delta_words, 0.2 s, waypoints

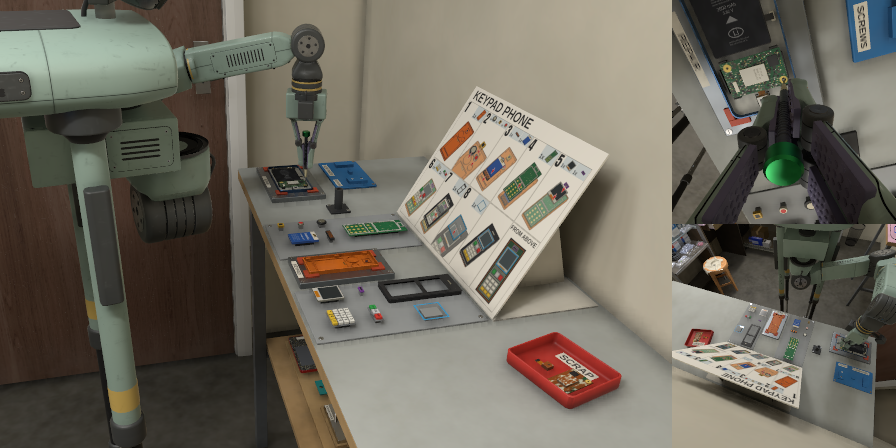R -50 487 1388, 0 100 1, 100 0 0, 6. Base. Camera 1420, 1 42 91, 100 -3 0

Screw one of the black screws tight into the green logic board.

R left 3 down 3 away 1 cw 30 close 5 B500500500
